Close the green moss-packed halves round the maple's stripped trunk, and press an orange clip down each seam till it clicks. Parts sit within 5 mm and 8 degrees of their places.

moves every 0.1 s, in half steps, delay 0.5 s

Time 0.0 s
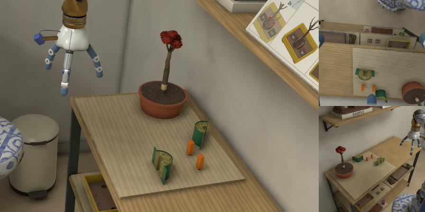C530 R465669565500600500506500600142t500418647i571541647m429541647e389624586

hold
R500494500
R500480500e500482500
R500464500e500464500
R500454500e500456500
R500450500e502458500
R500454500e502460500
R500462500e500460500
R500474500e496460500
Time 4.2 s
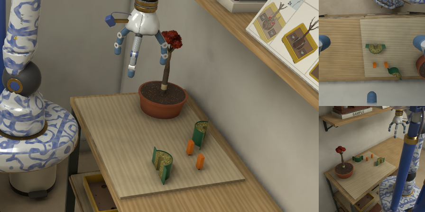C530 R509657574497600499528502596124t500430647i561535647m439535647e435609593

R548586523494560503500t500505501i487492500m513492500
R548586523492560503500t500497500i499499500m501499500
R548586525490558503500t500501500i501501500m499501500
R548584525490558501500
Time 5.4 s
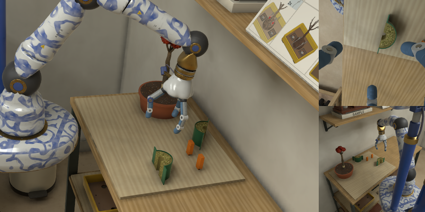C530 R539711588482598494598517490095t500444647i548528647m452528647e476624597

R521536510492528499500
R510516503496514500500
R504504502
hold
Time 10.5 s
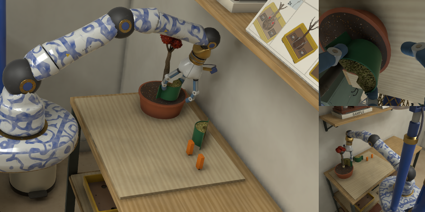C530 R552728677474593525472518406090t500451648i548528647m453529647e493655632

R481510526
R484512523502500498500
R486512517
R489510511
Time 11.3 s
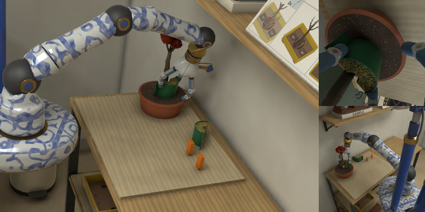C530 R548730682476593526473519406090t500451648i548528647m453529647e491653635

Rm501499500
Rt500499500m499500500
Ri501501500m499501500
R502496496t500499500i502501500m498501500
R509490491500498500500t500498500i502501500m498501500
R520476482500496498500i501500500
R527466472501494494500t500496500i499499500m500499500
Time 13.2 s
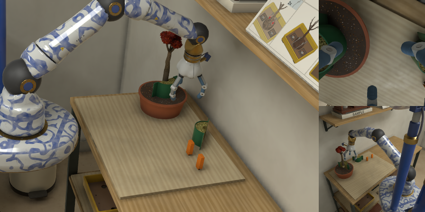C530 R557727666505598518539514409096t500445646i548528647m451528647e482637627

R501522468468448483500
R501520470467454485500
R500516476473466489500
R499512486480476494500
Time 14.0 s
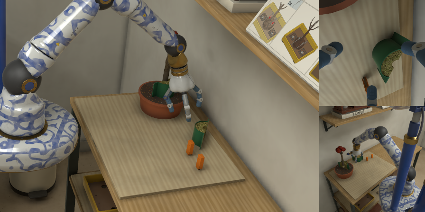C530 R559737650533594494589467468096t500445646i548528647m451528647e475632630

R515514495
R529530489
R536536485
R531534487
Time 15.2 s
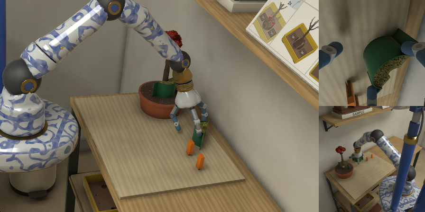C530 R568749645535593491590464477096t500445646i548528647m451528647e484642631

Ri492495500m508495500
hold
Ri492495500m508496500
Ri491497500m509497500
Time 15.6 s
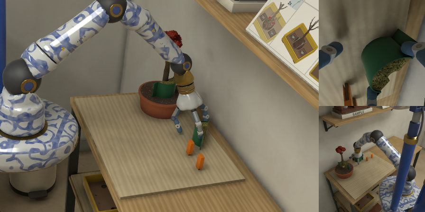C530 R569749645535593491590464477096t500445646i548528647m451528647e485642631

hold
hold
hold
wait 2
R498488500
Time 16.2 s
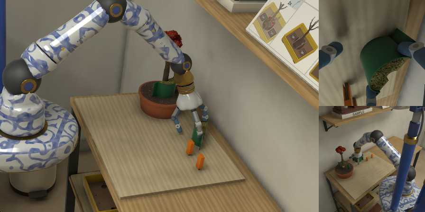C530 R569749645535593491590464477090t500444646i545524647m454525647e485642631

R494472499498502502500
R476452504497506506500
R453440511495508510500
R428444517495510510500
R410456521495510510500
R401462525495510508500
R401468529497510506500
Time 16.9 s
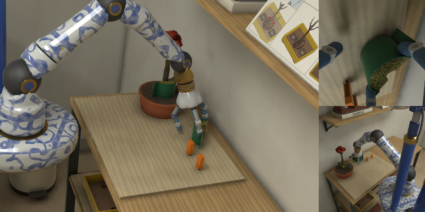C530 R567745644534594490590465476090t500444646i545524647m454524647e482639630

R398470532497512506500
R400474536498512504500
R401476543498512504500
R405480551498514504500
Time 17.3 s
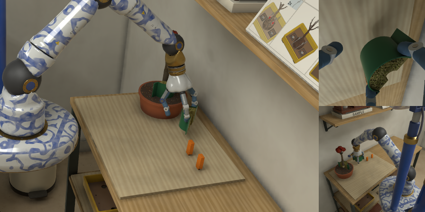C530 R551734648527595485591470471090t500444646i545524647m454524647e469629632

R416484562498516502500
R430488576498520498500
R455496588498522496500
R485504597501522494500
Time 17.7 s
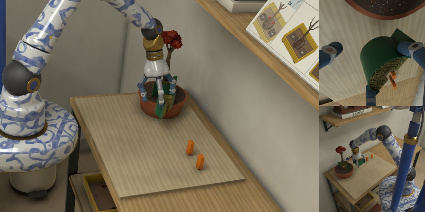C530 R529728656523595482589471464090t500444646i545524647m454524647e455622632

R517510598503520492500
R541512592503518492500
R556514586503516492500
R561514576503514490500
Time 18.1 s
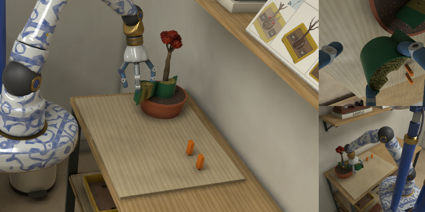C530 R512724670521595477583470452090t500444646i545524647m454524647e448624639

R549510555503510492500
R533506533505506494500
R517502516
hold
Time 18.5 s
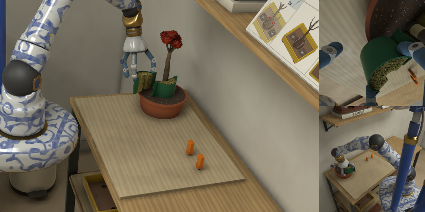C530 R518727694523594474571466439090t500444646i545524647m454524647e454638654

hold
R502498498
hold
hold
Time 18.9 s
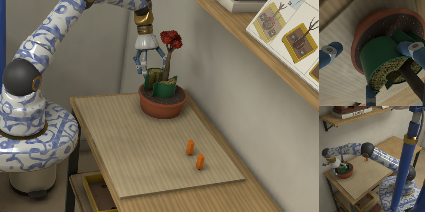C530 R526728702525593474566464434089t500444646i545524647m454524647e459648659

hold
hold
hold
R516502483
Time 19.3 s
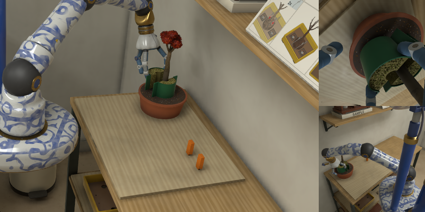C530 R526728702525593475566464434089t500444646i545524647m454524647e459648659

R531506471
R531506471
R522506478500502498500
R511504489
R504504496500500500500
R502504498
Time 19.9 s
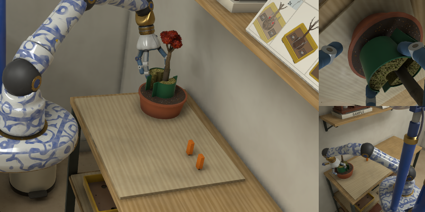C530 R529729700525593475566464434089t500444646i545524647m454524647e461647658

R500502498
R500502498
R500502498
R500502498
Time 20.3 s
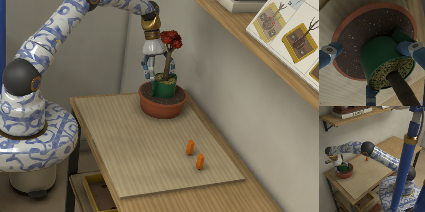C530 R533730696526593475566464434089t500444646i545524647m454524647e462647657

hold
hold
Ri496499500m504499500
Ri499500500m500500501
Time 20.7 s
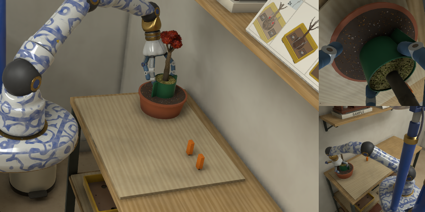C530 R533731696526593475566464434089t500444646i546524647m454524647e462648657

Rt500499500i501501500m499501500
Rt500498500i501501500m499501500
R498498502t500499500i501501500m499501500
R495494506
R485482515i500501500
R476470522
R478470522i501502500m499502500
R484480517i501503499m499503499
R491490509
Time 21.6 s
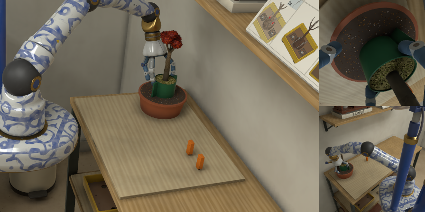C530 R533731696526593475566464434093t500443646i548524647m453524647e462648657

Rt500501500
hold
Rm500501500
R500500498500498500500t500503500i497499500m503499500
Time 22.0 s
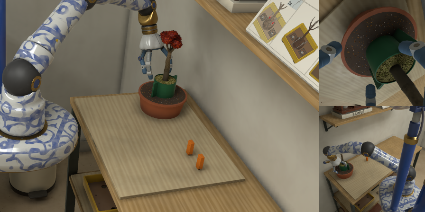C530 R528725700526593475566464434094t500443646i548525647m452525647e459647658

R494502495498490504500t500508500i492496500m508496500
R485504490495480510500t500512500i489494500m511494500
R468508477492466517500t500511500i489494500m510494500
R456510462492452521500t500511500i489494500m510494500
R453512445494444523500t500511500i490494500m510494500
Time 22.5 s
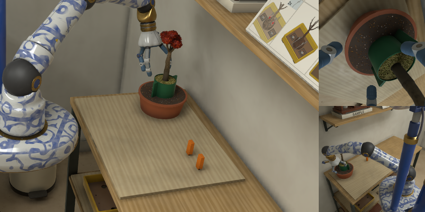C530 R528725701526593475566464434095t500444646i548527646m452528647e459646658

R460514432496444524500t500512500i490494500m510494500
R478514421500444524500t500512500i490494500m511494500
R492512415502444522500t500512500i490494500m511494500
R509510412504446520500t500503499i496498499m504498499
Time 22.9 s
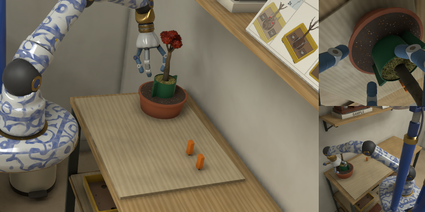C530 R522726698522594476581468451070t500457646i537521646m463522647e458640654

R520508414506450517500t500507498i491495497m509495497
R532506419509452515500t500503500i497499500m502499500
R538504421509454513500t500503499i496498499m504497499
R542504424507456511500t500499501i502501501m499501501
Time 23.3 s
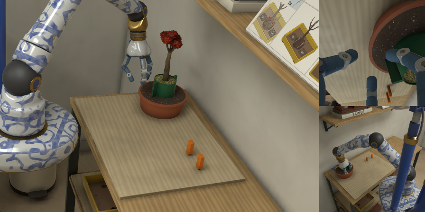C530 R515730682515597482598483492041t500472647i525514647m475514647e458628640

R545504426509456509500t500501500i498499500m502499500
R549504426509456509500t500506498i493496497m507496497
R551506427511458507500t500501500i500499500m501499500
R555506429512458505500t500498501i503502501m497502501e537512451
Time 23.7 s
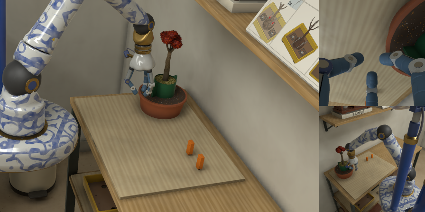C530 R520732664508599492595494529026t500479646i518511645m482511646e464623625

R557504427512456503500m495503502e539516452
R559504427514456503500t500498501e546522444
R563504426516454504500i501501501e548530438
R566506424518452500500
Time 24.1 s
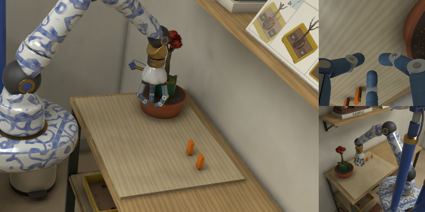C530 R530733648502600501581497559018t500482645i514508644m486508644e472624613

R568508422520450498500
R568508420522448496500
R568510422525446494500
R563510426525446492500
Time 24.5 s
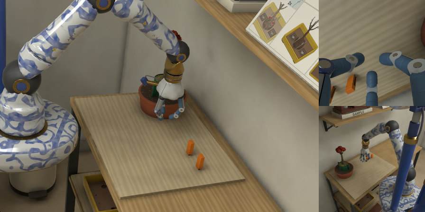C530 R543734632497599512558492581027t500478646i519511646m481511646e482629601

R559512429525446490500
R551514435527448489500
R542514442527452489500
R526512458521464490500
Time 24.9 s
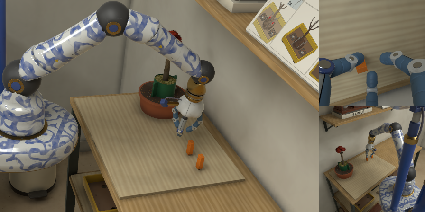C530 R558735615491596525522477595028t500478646i519511646m481511646e493641585

R514508477513478491500
R507502491507490495500
hold
R500500502
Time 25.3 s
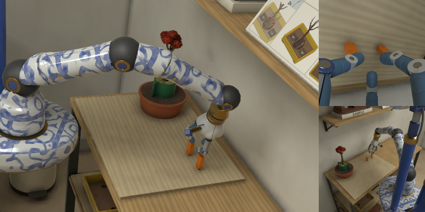C530 R570738600484590539482458589028t500478646i519511646m481511646e503662574

hold
R500504502t500503500i498498500m501499500
R499520508t500505500i496497500m503498500
R499538514t500505500
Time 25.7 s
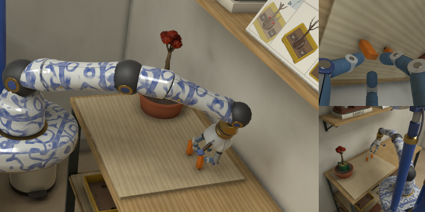C530 R573739595482587545467451581028t500478646i519511646m481511646e505669572

R499542512t500505500i496498500m504498500
R499536508t500505500i496498500m504498500
R500520504t500505500i496498500m504498500
Rt500505500i498499500m504498500
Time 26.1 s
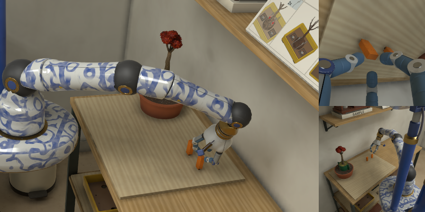C530 R573740596482587545467452581026t500480646i518511647m481511646e505669572

R500500500t500499500i500500499m504498500
Rt500502499i495497498m503498499
Rt500507496i489494494m508495495
Rt500510495i486492493m511494493
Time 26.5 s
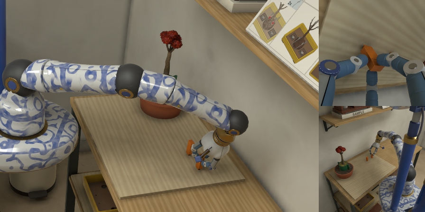C530 R573748598482587545467451581014t500487647i514508647m486508646e506672572

hold
Rt500508496
R500496500
R500486500i488494494
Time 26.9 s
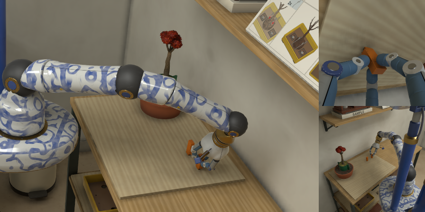C530 R573748598482587545467452581012t500488647i514508647m488507647e506672572

R500470500
R498452502498504500500
R497440508496512502500
R490442523494524501500
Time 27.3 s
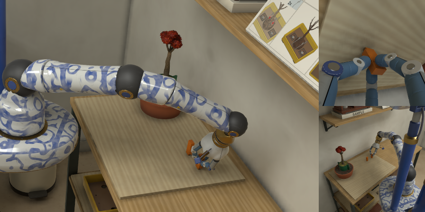C530 R573748598482588545467452581009t500489646i513507646m488506646e506672572

R480454538490536501500
R468462559490544503500
R460466577492546501500t500509496i486493493m512495494
R455470588492544501500t500510495i485492492m514494492
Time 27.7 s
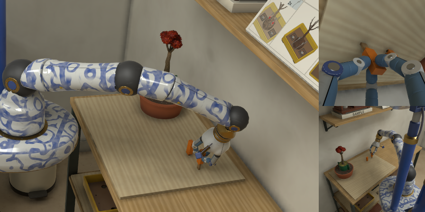C530 R572741598483588544469453583009t500489646i513507646m488506646e504665573

R451474592494540501500t500511494i483491490m515493491
R449476593496536500500
R449478593498536500500
R447478593500534500500
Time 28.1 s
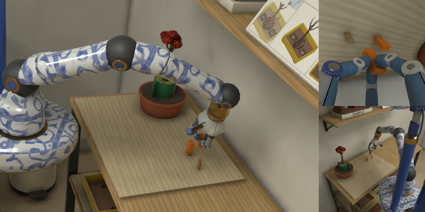C530 R568731609494591541495458591009t500489646i513507646m488506646e494644577

R445478593500532498500
R445478591500532498500
R443478591500532498500
R443478591502530498500
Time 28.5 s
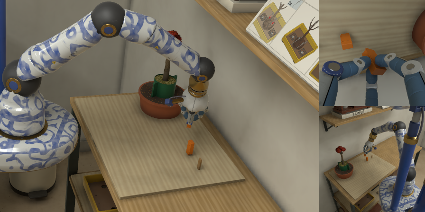C530 R557726629507593537523463590009t500490646i512507646m489506646e482629589

R441478591504528496500
R441480589504526496500
R444482585502524498500
R457488566502516498500
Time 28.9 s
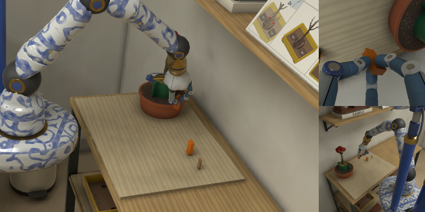C530 R545721650517593534545462581009t500490646i512507646m489506646e470620601

R472492543502510498500
R488496521t500507497i488494494m511496495
hold
R500500500
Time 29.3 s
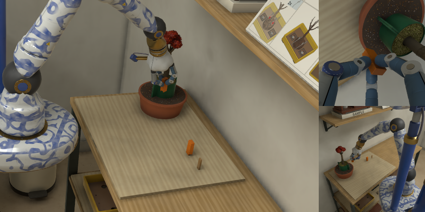C530 R533717670527591531560459569009t500490646i512507646m489506646e459616611

Rm511496494
hold
hold
R500506498500502504500
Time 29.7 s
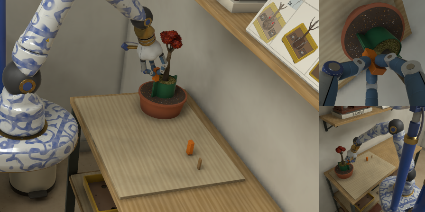C530 R528715678530591530564458565009t500490646i513507646m488506646e457616614

R500514498499502506500
R502522498
R502528498498500502500
R502534500
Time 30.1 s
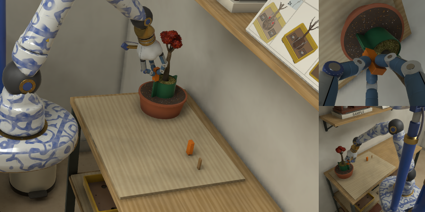C530 R528715678530591530564458565009t500490646i513507646m488507646e457616614

R502536502500500500500
R502528502
R500518500
R500508500
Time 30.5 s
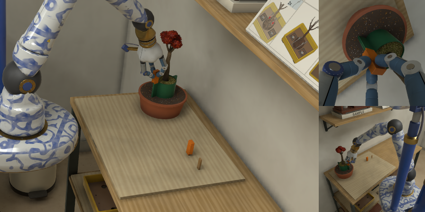C530 R528720678527592529565460564009t500490646i513507646m488507646e460617615

hold
hold
R502498496500488500500
R507498493500474500500
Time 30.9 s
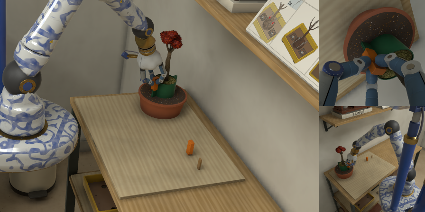C530 R528726678527592529565461564009t500490646i513507646m488507646e463619618

R515500487500456500500
R519500486500440500500t500508496i486494493m513496494
R523498486500440500500t500509495i485493492m514495492
R523496488500444500500t500507496i487494493m513496493
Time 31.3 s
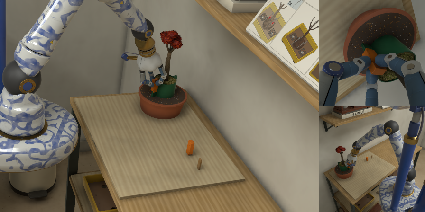C530 R528726678527592529564461565009t500490646i513507646m488507646e464620617

R523498490502450500500m512497494e545530474
R525500492502454500500
R525498494500456500500t500506497
R526498497500456500500t500508496i486492492m514496492
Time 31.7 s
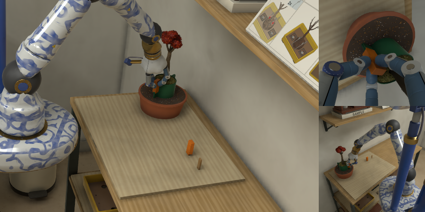C530 R531726676515592536537461584009t500490646i512507647m488507646e474623607

R526500499500458500500t500509495i485491491m516495491
R526500501500458500500t500510495i483490490m518494490
R524500502500456500500m517495491
R526500505500456500500
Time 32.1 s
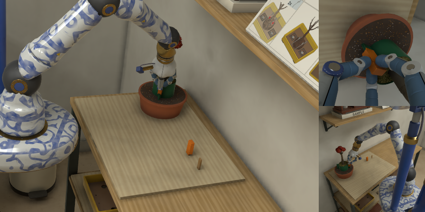C530 R536726674500592539503461592009t500490646i512508647m488507646e483630603

R525500508500456500500
R523500510500458500500
R521500510500460500500
R517502510500464500500
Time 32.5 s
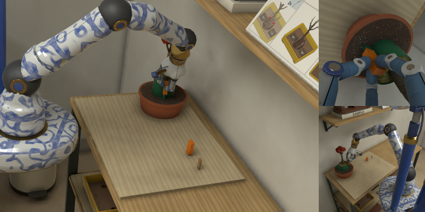C530 R542726674485592536469461587009t500490645i512508646m488507646e492640603

R511502509500474498500
R507500507502486498500
R504500502500502500500m518496491
R498500498500516500500
